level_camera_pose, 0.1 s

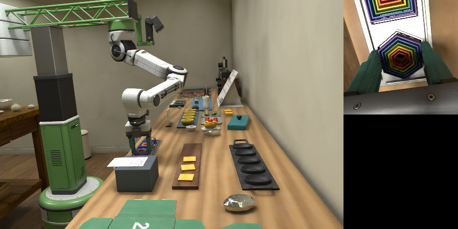R -147 356 1087, 3 98 20, 99 0 -13, 58. Base. Camera 386, -1 20 98, 100 6 0
R463589522503598520599500487058 B500500500

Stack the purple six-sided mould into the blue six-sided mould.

R463589522503598520599500487073
